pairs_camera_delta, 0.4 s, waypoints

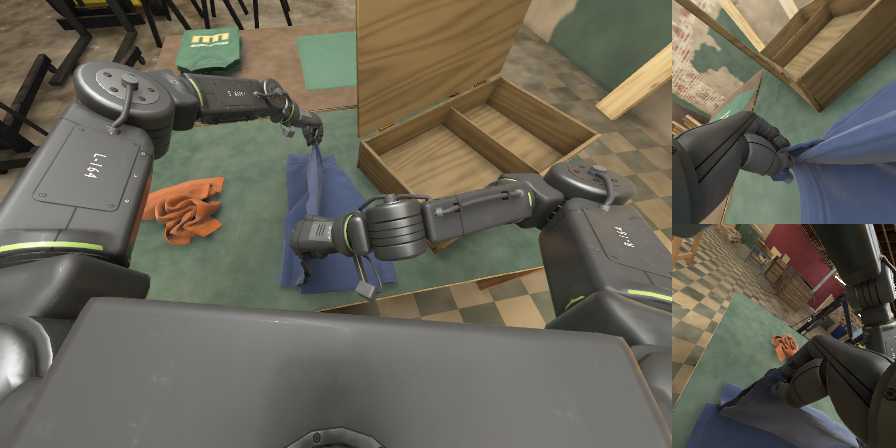R -59 57 427, -24 40 89, -94 -32 -11, 0, tips 12 30 104, 18 40 105, 3 37 105, -11 39 102, -23 40 92. L -68 -255 699, 4 44 90, -84 50 -20, 0, tips 13 -35 104, 18 -47 106, 5 -47 106, -11 -40 103, -23 -42 92. Base. Head 4 62. Camera 606, 0 -47 -89

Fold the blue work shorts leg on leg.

R: position x=+3 y=+0 z=+0 rotation rx=+0.0 ry=-0.1 rz=+0.1 thumb thumb_x=+8 thumb_y=+43 thumb_z=-30 index index_x=-5 index_y=-26 index_z=-17 middle middle_x=+2 middle_y=-12 middle_z=-8 ring ring_x=+0 ring_y=-1 ring_z=+0 little little_x=+0 little_y=+0 little_z=+0 | L: position x=+3 y=+0 z=+0 rotation rx=+0.0 ry=-0.2 rz=+0.1 thumb thumb_x=+7 thumb_y=-43 thumb_z=-34 index index_x=-2 index_y=+26 index_z=-15 middle middle_x=-1 middle_y=+16 middle_z=-8 ring ring_x=+0 ring_y=+0 ring_z=+0 little little_x=+0 little_y=+0 little_z=+0 | base forward=+0 left=+0 turn_left=+0.0 | head pan=-0.1 tilt=+0.0
